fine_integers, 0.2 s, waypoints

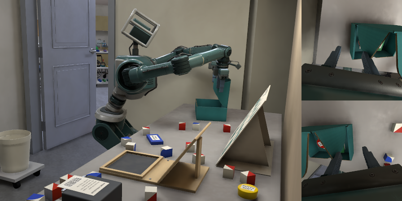R 530 -129 960, -3 20 -98, 18 -96 -20, 55. L 525 198 960, -4 -20 -98, -15 -97 20, 55. Base. Camera 351 -1867 1218, -12 97 -19, 99 12 3
52964,-12950,95994,-29268,-2662,134,5479,52493,19772,95965,29274,-2287,-286,5497,0,0,0

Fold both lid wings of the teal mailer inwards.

53621,-16140,95994,-29259,-2652,122,5491,53080,22822,95965,29277,-2313,-279,5509,-9,-15,0
